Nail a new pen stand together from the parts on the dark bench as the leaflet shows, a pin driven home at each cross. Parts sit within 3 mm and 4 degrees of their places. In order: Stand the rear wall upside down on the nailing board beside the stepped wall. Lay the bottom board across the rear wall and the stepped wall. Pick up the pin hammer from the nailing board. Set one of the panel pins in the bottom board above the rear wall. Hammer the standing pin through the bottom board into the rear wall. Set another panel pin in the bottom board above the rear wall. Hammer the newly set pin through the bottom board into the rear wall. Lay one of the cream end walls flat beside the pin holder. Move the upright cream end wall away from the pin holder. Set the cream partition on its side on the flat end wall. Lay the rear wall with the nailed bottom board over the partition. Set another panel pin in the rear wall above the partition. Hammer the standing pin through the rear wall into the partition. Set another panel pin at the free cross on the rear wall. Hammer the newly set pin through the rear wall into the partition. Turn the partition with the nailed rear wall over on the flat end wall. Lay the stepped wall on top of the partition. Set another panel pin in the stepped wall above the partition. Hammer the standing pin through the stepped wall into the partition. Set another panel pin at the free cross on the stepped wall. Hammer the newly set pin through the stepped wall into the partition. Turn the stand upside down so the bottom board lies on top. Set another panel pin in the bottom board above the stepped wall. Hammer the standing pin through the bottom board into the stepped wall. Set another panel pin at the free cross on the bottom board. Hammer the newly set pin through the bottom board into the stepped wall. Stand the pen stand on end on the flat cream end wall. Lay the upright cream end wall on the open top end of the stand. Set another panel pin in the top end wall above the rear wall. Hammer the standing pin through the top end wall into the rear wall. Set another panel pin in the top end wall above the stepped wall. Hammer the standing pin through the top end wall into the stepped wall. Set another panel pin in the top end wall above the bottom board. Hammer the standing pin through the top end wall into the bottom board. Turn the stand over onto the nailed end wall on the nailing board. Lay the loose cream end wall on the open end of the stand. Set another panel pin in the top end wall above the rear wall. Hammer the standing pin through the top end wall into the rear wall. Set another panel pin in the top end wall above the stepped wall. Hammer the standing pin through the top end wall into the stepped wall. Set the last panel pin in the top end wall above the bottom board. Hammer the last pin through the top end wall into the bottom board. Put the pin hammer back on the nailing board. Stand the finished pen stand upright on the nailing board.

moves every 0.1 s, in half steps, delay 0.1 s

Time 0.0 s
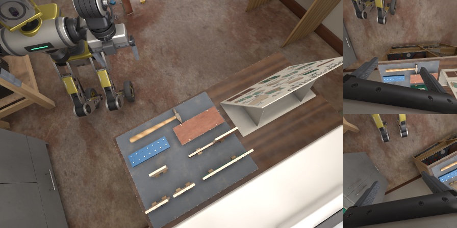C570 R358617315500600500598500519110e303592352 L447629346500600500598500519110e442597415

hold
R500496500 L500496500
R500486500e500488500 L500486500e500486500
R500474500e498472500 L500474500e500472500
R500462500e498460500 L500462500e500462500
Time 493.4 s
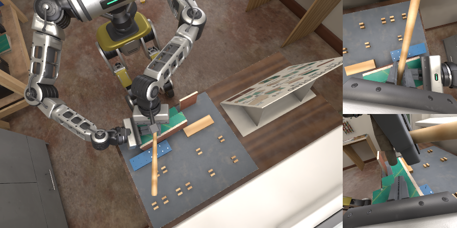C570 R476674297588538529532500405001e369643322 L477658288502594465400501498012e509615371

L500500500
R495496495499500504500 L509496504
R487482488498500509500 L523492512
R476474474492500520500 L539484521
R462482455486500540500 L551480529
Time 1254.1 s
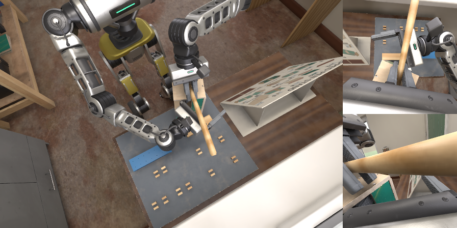C570 R527647315575501566566499425108e425653315 L509638313513590457404500472012e548604389

hold
R505502495
R507502496
R510502498
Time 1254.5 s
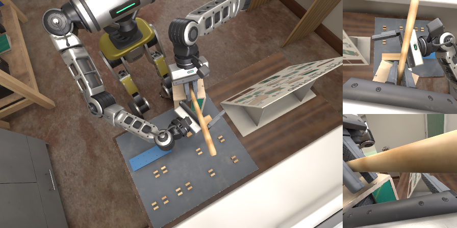C570 R527647315575501566566500425108e424653315 L509638313513590457404500472012e548604389

R510504498
hold
hold
hold
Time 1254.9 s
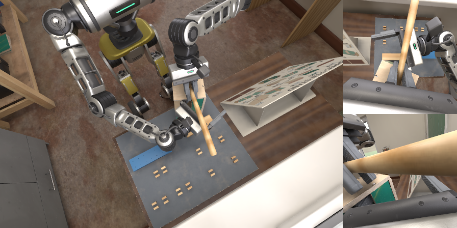C570 R528647315575501567567500425108e425652315 L509638313513590457404501472012e548604389

R502504498
R495504497
R495504495
hold
R505502495
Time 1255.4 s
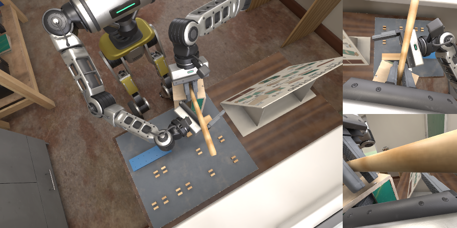C570 R527647315575501566566500425108e424653315 L509638313513590457404500472012e548604389

R509502496
R510502498
R510504498
hold
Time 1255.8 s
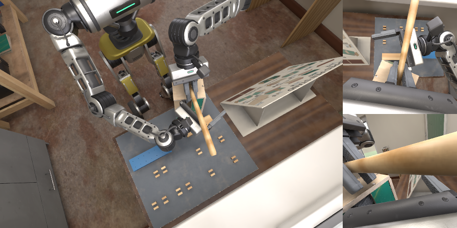C570 R528647315575501566566500425108e425652315 L509638313513590457404500472012e548604389

hold
hold
R502504498
R495504497
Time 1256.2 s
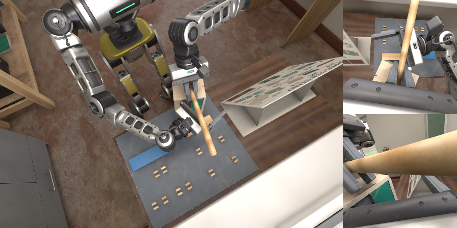C570 R528647315575501567567500425108e426652315 L509638313513590457404501472012e548604389

R495504495
hold
R505502495
R509502496
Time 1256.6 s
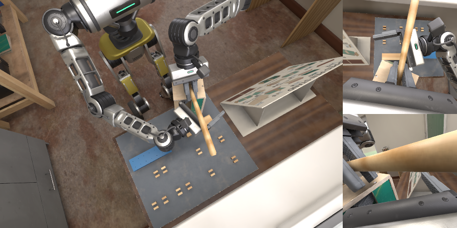C570 R527647314575501566566500425108e424653315 L509638313513590457404500472012e548604389

R510502498
R510504498
hold
hold
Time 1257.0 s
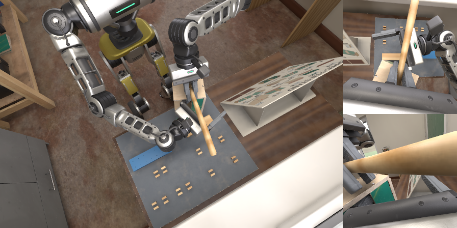C570 R528647314575501566566500425108e425652315 L509638313513590457404501472012e548604389

hold
R504504497
R499504496
R495504497
R495504497
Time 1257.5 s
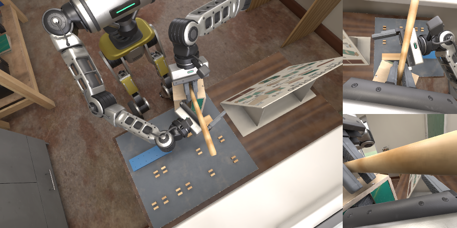C570 R527647314575501566566500425108e425652315 L509638313513590457404500472012e548604389

R498510498
R500516502
R501520504
R503518504
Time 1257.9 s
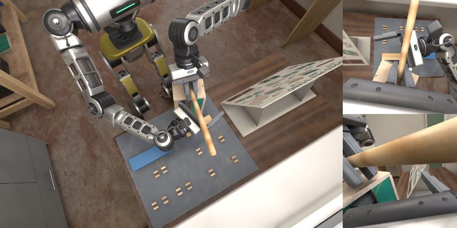C570 R527649315575501566566500425108e424653315 L509638313513590457404500472012e548604389

R506512501
R508506500
R508502498
R507502496
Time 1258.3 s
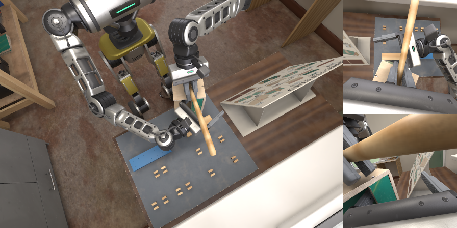C570 R527650316575501566566500425108e424654316 L509638313513590457404500472012e548604389

R509502496
R510500498
R510498498
hold
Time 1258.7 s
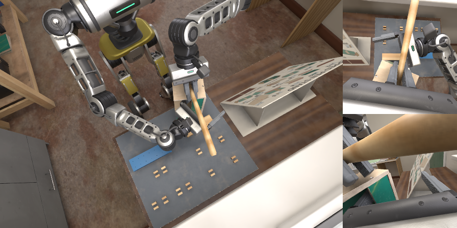C570 R528650316575501567567499425108e425654316 L509638313513590457404501472012e548604389

hold
R509496496
R509494496
hold
hold
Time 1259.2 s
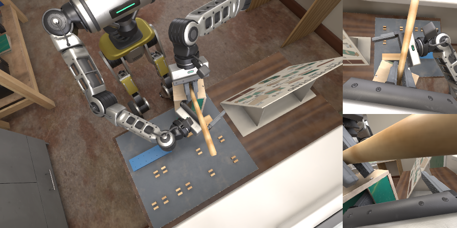C570 R528650316574502567567499426109e426653316 L509638313513590457404501472012e548604389

hold
R510496498
R510494498
hold
hold
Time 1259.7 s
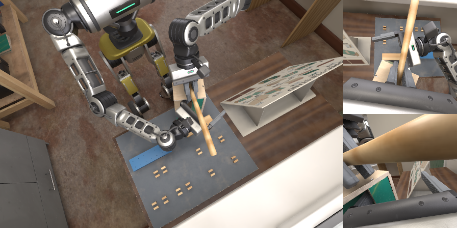C570 R528649316574502567567499426109e426653316 L509638313513590457404501472012e548604390

hold
R510496498
R510494498
hold
hold
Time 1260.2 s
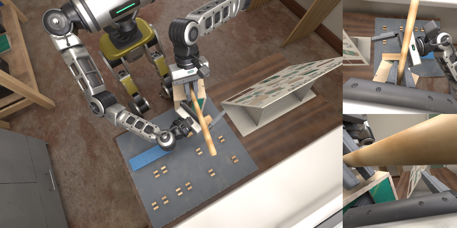C570 R528649316574502567567499426108e426653316 L509638313513590457404501472012e548604390

hold
R509494496
R509492496
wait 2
R508490498
hold
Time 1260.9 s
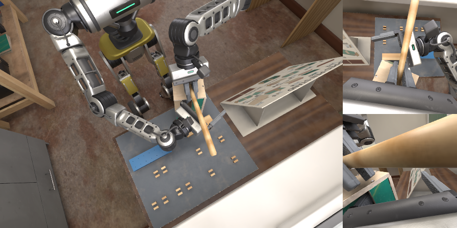C570 R528649316574502567567499426109e426652315 L509638313513590458404501472012e548604389

hold
R510488498
R510486498
hold
hold
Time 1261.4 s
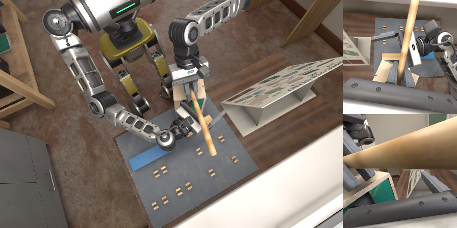C570 R528649316574503567567498426109e425652315 L509638313513590458404501472012e548604389

R510484498
R510482498
hold
hold
R508480498
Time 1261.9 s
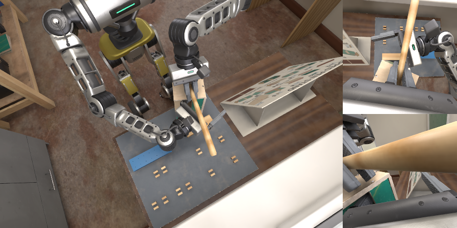C570 R528649316574503567567498426109e425652315 L509638313513590458404501472012e548604389

hold
R510480498
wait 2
R510478498
R510476498
hold
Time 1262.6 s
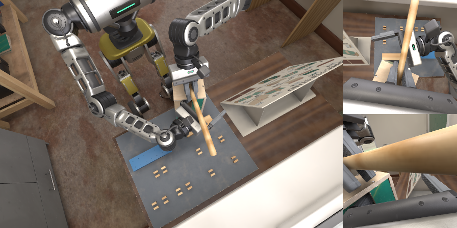C570 R528648316574504567567497426109e425652315 L509638313513590458404501472012e548604389

hold
R508474498
R508472500
hold
hold
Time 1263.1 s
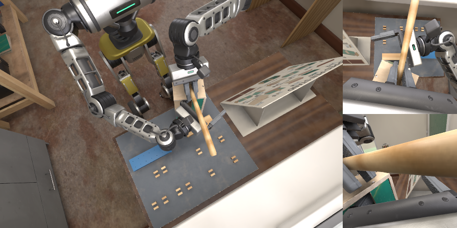C570 R528648316574505567567497426108e425652315 L509638313513590458404500472012e548604389

R510470500
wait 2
R508468500
hold
R510466500
hold
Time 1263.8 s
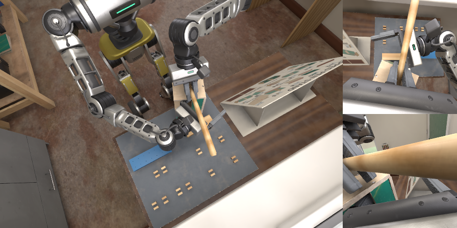C570 R528648316574505567567496426109e425652315 L509638313513590458404500472012e548604389

hold
R508464500
R508462500
hold
hold
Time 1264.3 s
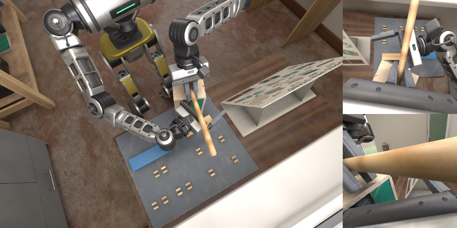C570 R528648316574506567567496426108e425652314 L509638313513590458404500472012e548604389

R511460502
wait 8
R509460502
hold
hold
hold
hold
hold
hold
hold
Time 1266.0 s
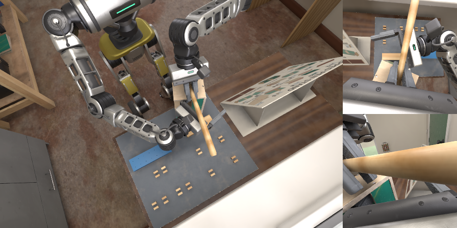C570 R528648316574507566567495426108e425652314 L509638313513590458404500472012e548604389

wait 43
R510460500
R510458500
hold
hold
hold
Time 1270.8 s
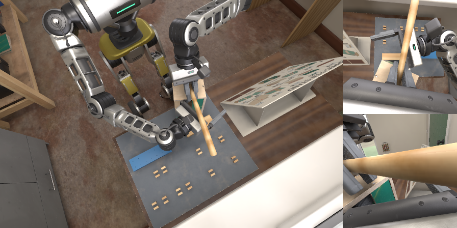C570 R528648316574507567567495426109e425651314 L509638313513590458404500472012e548604389

hold
hold
hold
hold
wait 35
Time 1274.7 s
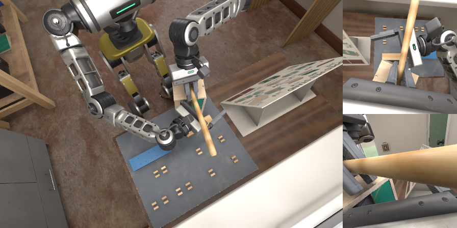C570 R528647316574507566567495426108e425651314 L509638313513590458404501472012e548604389

hold
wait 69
R506460501
L500544498
R508458500 L500546498
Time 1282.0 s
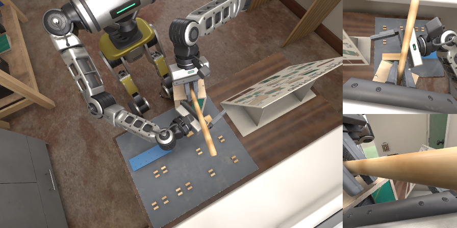C570 R528647316575506566567495426108e425651314 L509638313513590458404501472012e548604389

hold
R508456500
hold
L500546498
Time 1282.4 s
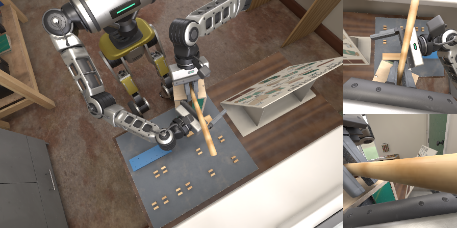C570 R528645315575505566567495426108e425651314 L510638313513590458404501472012e548604389

hold
hold
hold
hold
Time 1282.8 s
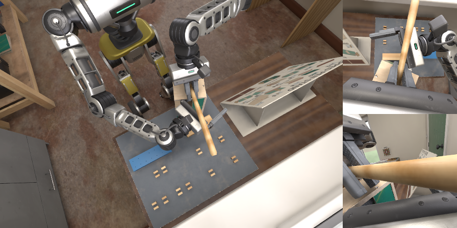C570 R528644316575500566566496425108e425652315 L510638313513590458404501472012e549604390

hold
hold
hold
hold
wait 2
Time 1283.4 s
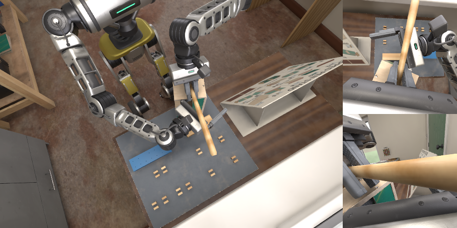C570 R528644316575500566566496425108e425652315 L510638313513590458404501472012e549604390

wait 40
R504486499
R502494500
R502502500
R500508498
